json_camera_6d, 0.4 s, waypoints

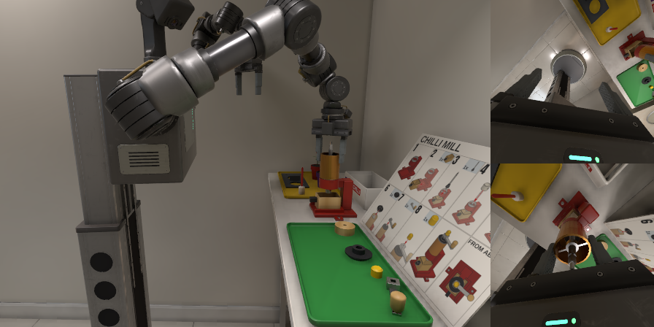R 264 -17 904, 1 98 22, 82 12 -55, 59. L 11 -266 1076, 1 98 22, 58 18 -80, 110. Camera 364, -1 -98 -22
{"right": {"position": [0.264, -0.017, 0.904], "rotation": [0.566, -0.185, 0.804, 0.825, 0.115, -0.554], "gripper": 0.059}, "left": {"position": [0.011, -0.266, 1.076], "rotation": [0.818, -0.135, 0.559, 0.575, 0.176, -0.799], "gripper": 0.110}}

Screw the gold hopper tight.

{"right": {"position": [0.264, -0.017, 0.905], "rotation": [0.803, -0.137, 0.580, 0.596, 0.170, -0.785], "gripper": 0.046}, "left": {"position": [0.011, -0.266, 1.076], "rotation": [0.818, -0.136, 0.559, 0.576, 0.177, -0.798], "gripper": 0.110}}
